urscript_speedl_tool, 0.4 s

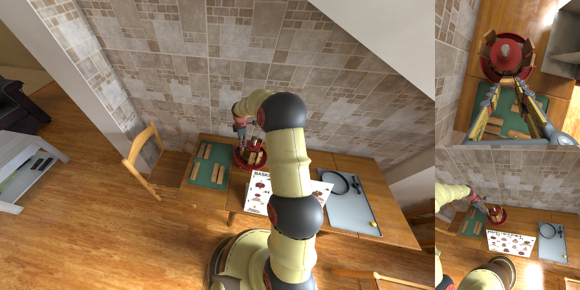R 161 769 617, 17 99 2, 9 1 -100, 34. Base. Camera 1749, 0 79 61, 100 0 0

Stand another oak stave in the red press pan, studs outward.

speedl(in_tool([0.013, -0.108, 0.003, -0.23, 0.02, 1.14]), a=5)
rq_move(207)
set_base([0.000, 0.000, 0.000])
